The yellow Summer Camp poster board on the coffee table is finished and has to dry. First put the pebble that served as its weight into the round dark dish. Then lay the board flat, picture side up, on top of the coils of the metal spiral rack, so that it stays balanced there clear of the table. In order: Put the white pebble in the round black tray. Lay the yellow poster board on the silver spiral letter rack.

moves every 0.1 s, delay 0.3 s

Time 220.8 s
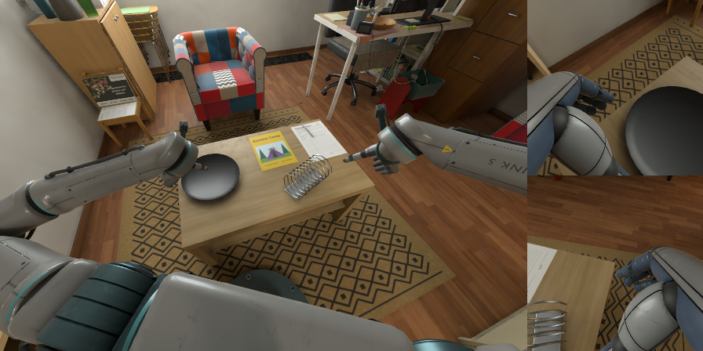C553 R575602341469586540595525518093t515490622i521603619m504605623r487605619l472601598e610535244 L436614340522586545597474502093t515510622i521397619m504395623r487394619l472398598e379571271

hold
Lm500501500
Li498500500m500515501r500508502l500502501
Li496500500m500539494r500536501l501519507
Li495500500m501557477r501558485l504543503
Lm502550466r503560464l508560482
Lm502528471r504537462l509547467
Lr503515473
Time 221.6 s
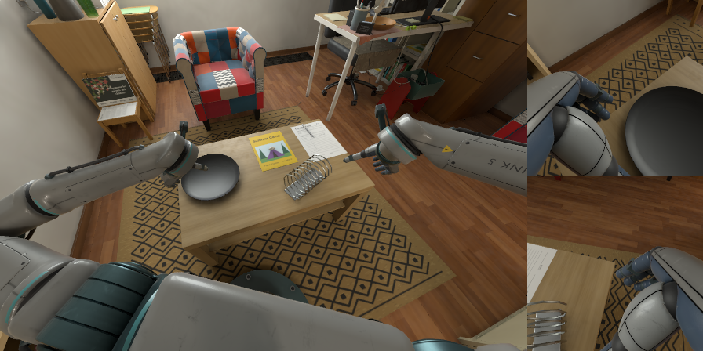C553 R575602341469586540595525518093t515490622i521603619m504605623r487605619l472601598e610535244 L436614340522586545597474502079t515510622i517397619m504435617r487431620l473419605e379571271

Lm501503494l503506488
Lr500501495l501501498
Rm500499500 Ll501501498
Ri498500500m500485501r500493502l500498501
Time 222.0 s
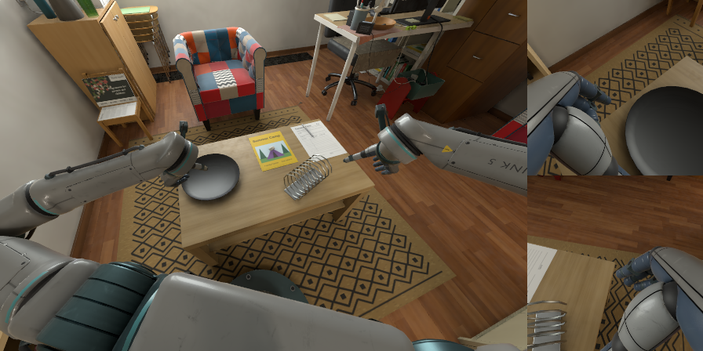C553 R575602341469586540595525518093t515490622i521603619m504605623r487605619l472601598e610535244 L436614340522586545597474502065t515510622i516397619m506463588r491468581l481467574e379571271

Ri496500500m500461494r500464501l501481507 Lr500500498
Ri495500500m501443477r501442485l504457503 Ll501500498
Rm502450466r503440464l509440482
Rm502472471r504463462l509453467
Rr503485473l507476471
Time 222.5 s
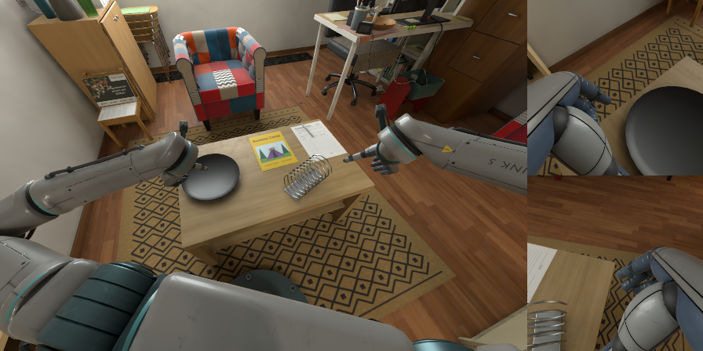C553 R575602341469586540595525518085t515490622i518603619m504577621r487582623l472590604e610535244 L436614340522586545597474502065t515510622i516397619m507464587r491468579l481468572e379571271

Rm501497494l502495488
Rt500501500i500499500r500499495l502498494 Lt500499500i500501500
R500499500500499500500t500512500i499489503m500499499r500499497 L503500505500502500500t500488500i499511503
R500498500500498500500t500512500i499490503 L509501511501504501500t500488500i499510503e505470510
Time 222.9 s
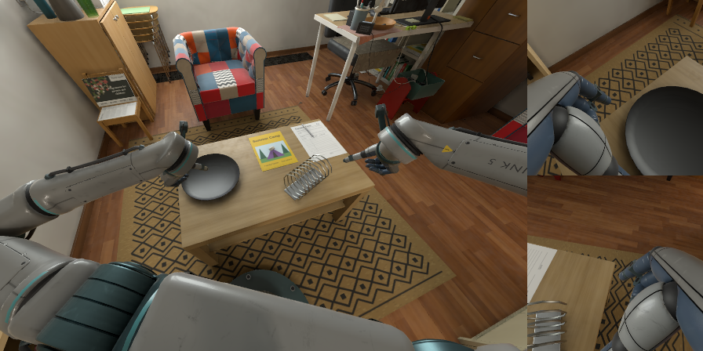C553 R575602341469586540595525518065t515490622i516603619m506537588r491532582l481534575e610535244 L436614340522586545597474502065t515510622i516397619m507464587r491468578l481468571e379571271

R500497500500497499500t500511500 L516501520502507502500t500489500e513460520
R501496500500496499500t500509495i500493499r500500499 L525501529502510502500t500491495i500507499e519459528
R500494501500495499500t500511487i500489489 L531502537502513501500t500489487i500511489
R500492501500493498500t500509487i501487484 L535502541503515502500t500491487i501513484
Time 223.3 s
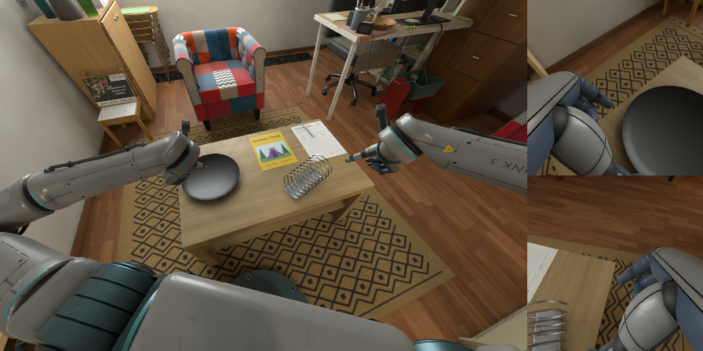C553 R575601341469586539595525520049t515501622i515594621m506536587r491531579l482532571e610535244 L439614343523586545597475498050t515499622i515406621m507464587r491468578l481468571e382560276

R500491501500492498500t501507490i502490485 L536502543503515502500t501493491i502510486
R501490500500491498500t501505495i501497493 L536501543503515502500t501495495i501503493
R501488501500490498500t500501498i500501500 L536501543504516502500t500499498i500499500
R500488501500489497500t501509498i501493498m500499498r500500498l501500498 L535501542504516502500t500492498i500506498m500501498r500501498l501500498
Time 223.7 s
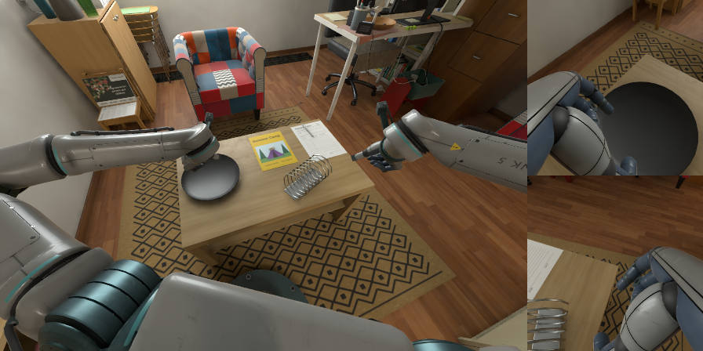C553 R575598340468587536593522528030t515513610i516580610m506536587r491531578l482532571e611535242 L452615359528586543596480479030t515487610i516420610m507464587r491468578l481468571e395547291

R500488501501489497500t500501500i500499500m500500499r500500499l501500500 L535502543504516502500t500498500i500501500m499500500r500501500l501500500
R500488500500489498500t500508499i501493498m500499498r500500498l501500499 L534502543504515502500t501492498i501507497m500501498r500501498l501500499
R500488500500489498500t500498500i500503500m500501501r500500501l500501501 L534501543504515502500t500501500i500498500m500499501r500500501l501500501
R500488501500489497500 L535501543504515502500
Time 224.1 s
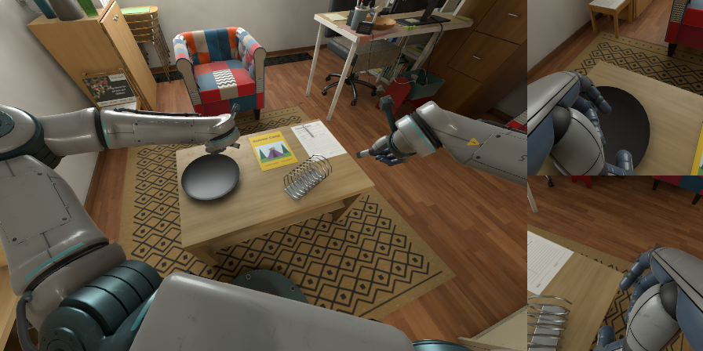C553 R575593341467589531589519542020t516520606i517575605m506536586r492531577l482532570e612536239 L468616377534585540589484457021t516481607i516424606m507464586r491469577l481468570e408544303

R500489501500489497500 L535501543504515502500t500504500
R500489501500490498500 L534501544504515502500
R500489500500491498500e505508497 L535501544504516502500
R500490500500491498500e506511499 L535501544504516502500
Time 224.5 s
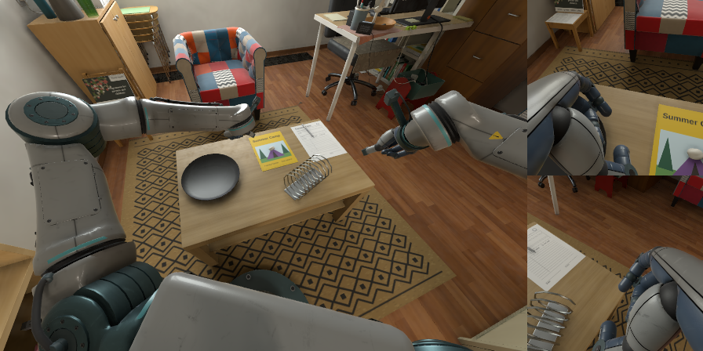C553 R575588341466590525581515556022t517520606i517577605m506536586r492531578l482533570e613536236 L484617395540585535578490438022t516480606i517423605m506463587r491469578l482468570e422548312

R500493501500492498500 L534501543504515502500
R500494501500495499500 L531501539504513502500
R500495500500496499500 L525500533504511502500
R500496500500497499500 L518499524503508502500
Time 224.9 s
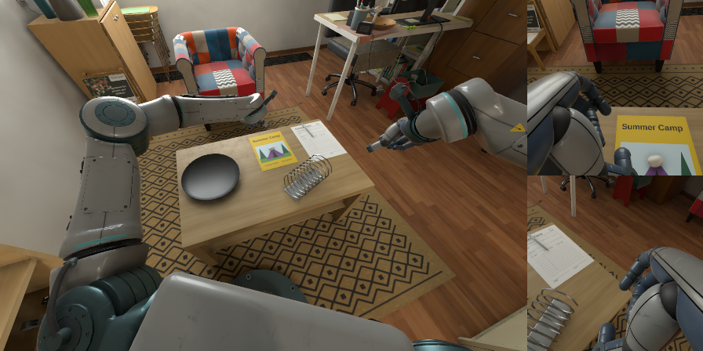C553 R575584341465592521573513567023t517519606i517577605m506537587r492531578l482533570e614539235 L500618413545585529561495421023t516481606i517423605m506463587r491469578l482468570e438556319

R500497500500498500500 L510499515502505501500
L503499507
hold
hold
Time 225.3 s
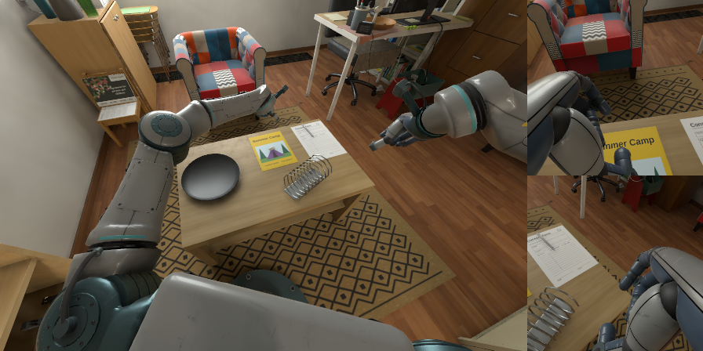C553 R575582341466592519570511571023t517519606i517577605m506537587r492531578l482533570e614539235 L510618425546585525549499413023t516481606i517423605m506463587r491469578l482468570e451564321

hold
hold
R500501500
R500504500e500504500 L500503500e499505500
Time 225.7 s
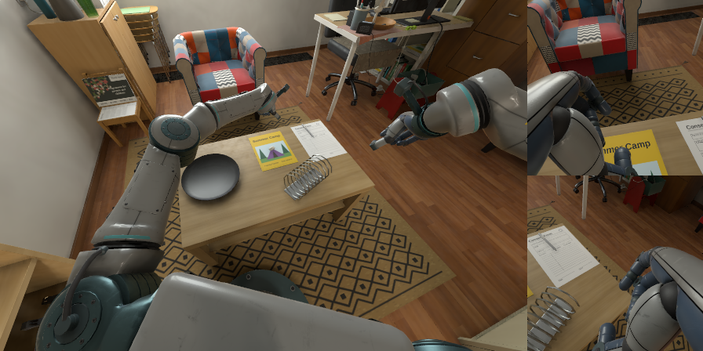C553 R575582341465592518569512571023t517519606i517577605m506537587r492531578l482533570e614539235 L510618426546585525549500413023t516481606i517423605m506463587r491469578l482468570e451564321

R500509500e500509500 L500509500e499511500
R500515500e500515500 L500516500e499516500
R500520500e500519500 L500520501e500519500
R500524500e501522500 L500524500e500522500
R500525500e501522500 L500526500e500523500
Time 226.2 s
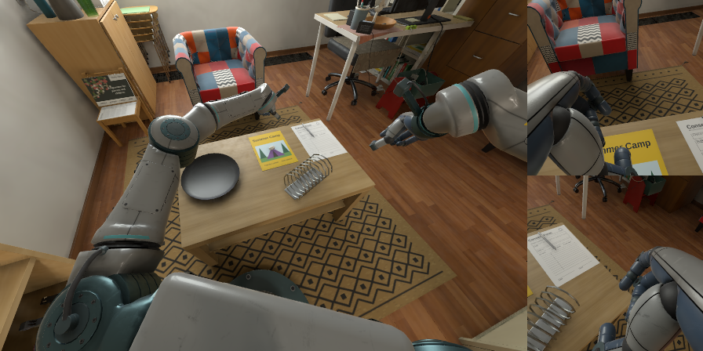C553 R575582341465592518569512571023t517519606i517577605m506537587r492531578l482533570e614540235 L510618426546585526549500413023t516481606i517423605m506463587r491469578l482468570e451566321

R500522501e500520500 L500523500e500521500
R500520500e500520500 L500520500e500520500
R500519500e500520499 L500518500e500520500
R500520500e500521499 L500519500e500520500
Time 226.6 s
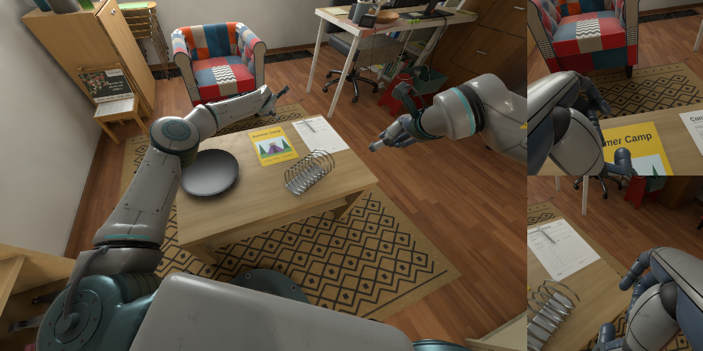C553 R575584341465592518569512571023t517519606i517577605m506537587r492531578l482533570e615541235 L510620426546585526549500413023t516481606i517423605m506463587r491469578l482468570e451567321

R500522500e500522500 L499522500e500522500
R500522500e500522500 L500523500e500522500
R500522500e500522500 L500522500e500522500
R500522500e500522500 L500522500e500522500
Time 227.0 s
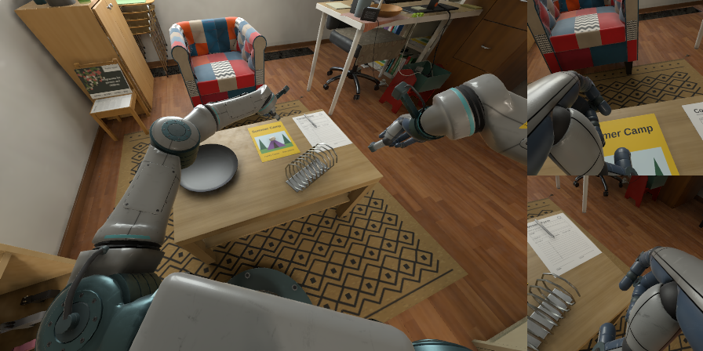C553 R575583341465592518569512571023t517519606i517577605m506537587r492531578l482533570e615541235 L510619426546585526549500413023t516481606i517423605m506463587r491469578l482468570e451567321

R500521500e500522500 L500521500e500522500
R500521500e500522499 L500522500e500522500
R500522500e500523499 L500522500e500522500
R500523500e500523500 L500523500e500523500
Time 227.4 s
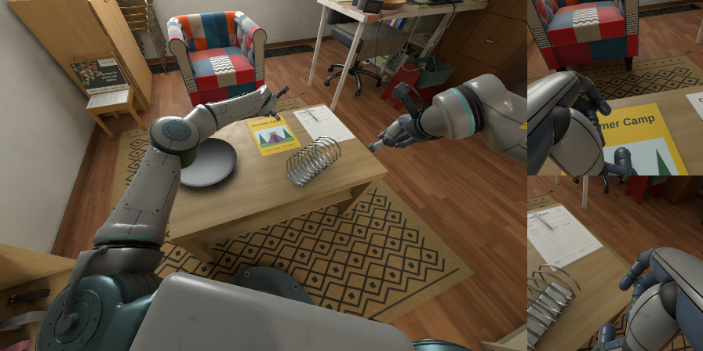C553 R575583341465592518569512571023t517519606i517577605m506537587r492531578l482533570e615541235 L510619426546585526549500413023t516481606i517423605m506463587r491469578l482468570e451567321

R500522500e500522500 L500521500e500522500
R500518500e500521499 L500518500e499520500
R500511500e499516499 L500511500e499515500
R500505500 L500505500
